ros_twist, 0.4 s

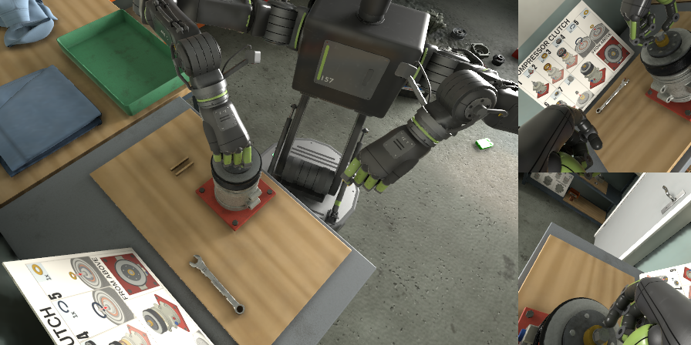R 453 -168 198, -1 0 -100, 62 79 0, 10, tips 17 29 106, 17 65 108, 6 43 74, -10 40 66, -22 39 59. L 424 94 245, 0 -1 -100, -77 64 -1, 21, tips 16 -22 106, 17 -72 108, 6 -44 74, -10 -40 66, -21 -39 59. Camera 811 -13 799, -49 -13 -86, -37 93 7

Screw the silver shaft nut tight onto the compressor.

right_twist: {linear: {x: -0.002, y: 0.003, z: -0.003}, angular: {x: 0.01, y: 0.00, z: 2.04}}
right_gripper: {position: 0.010}
right_thumb: {thumb_x: 0.000, thumb_y: 0.000, thumb_z: 0.000}
right_index: {index_x: 0.000, index_y: 0.000, index_z: 0.000}
right_middle: {middle_x: 0.000, middle_y: 0.000, middle_z: 0.000}
right_ring: {ring_x: 0.000, ring_y: 0.000, ring_z: 0.000}
right_little: {little_x: 0.000, little_y: 0.000, little_z: 0.000}
left_twist: {linear: {x: 0.001, y: -0.001, z: 0.000}, angular: {x: 0.00, y: 0.00, z: 0.00}}
left_gripper: {position: 0.022}
left_thumb: {thumb_x: 0.000, thumb_y: 0.000, thumb_z: 0.000}
left_index: {index_x: 0.000, index_y: 0.000, index_z: 0.000}
left_middle: {middle_x: 0.000, middle_y: 0.000, middle_z: 0.000}
left_ring: {ring_x: 0.000, ring_y: 0.000, ring_z: 0.000}
left_little: {little_x: 0.000, little_y: 0.000, little_z: 0.000}
